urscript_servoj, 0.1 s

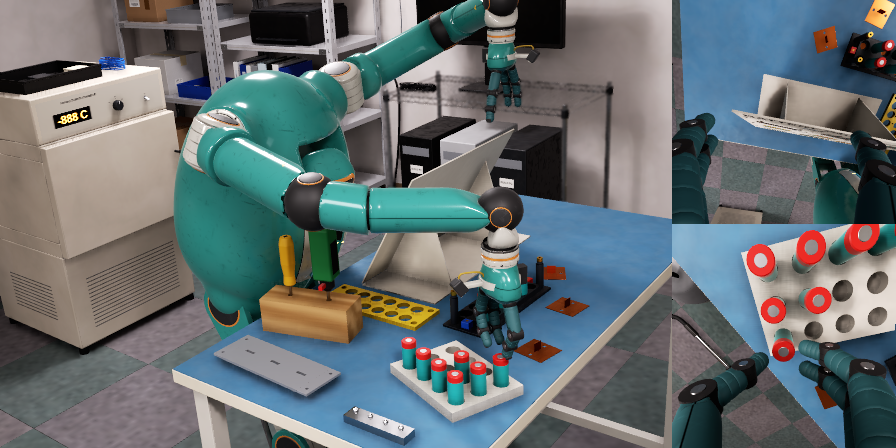R joints 83 45 -63 52 -98 89 64, 615 -279 94, -1 0 -100, -75 66 1, 29, tips 0 -24 146, 12 22 147, -12 22 147. L joints 94 88 -55 107 -69 106 -44, 400 330 333, 0 0 -100, 0 -100 0, 126, tips 0 75 145, 12 -74 147, -12 -74 147. Torso joints 473. Base. Camera 1053 -1454 793, -50 79 -35, 86 50 -8
servoj([1.4482, 0.7914, -1.0945, 0.9110, -1.7090, 1.5494, 1.1249]) # right
rq_move(197) # right
set_thumb([0.000, -0.024, 0.146]) # right
set_index([0.012, 0.022, 0.147]) # right
set_middle([-0.012, 0.022, 0.147]) # right
servoj([1.6483, 1.5427, -0.9670, 1.8709, -1.2086, 1.8581, -0.7761]) # left
rq_move(0) # left
set_thumb([0.000, 0.075, 0.145]) # left
set_index([0.012, -0.074, 0.147]) # left
set_middle([-0.012, -0.074, 0.147]) # left
set_torso([0.473])
set_base([0.000, 0.000, 0.0000])

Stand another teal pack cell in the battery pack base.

servoj([1.4431, 0.7855, -1.0970, 0.9011, -1.7126, 1.5400, 1.1203]) # right
set_thumb([0.000, -0.024, 0.145]) # right
set_index([0.012, 0.022, 0.146]) # right
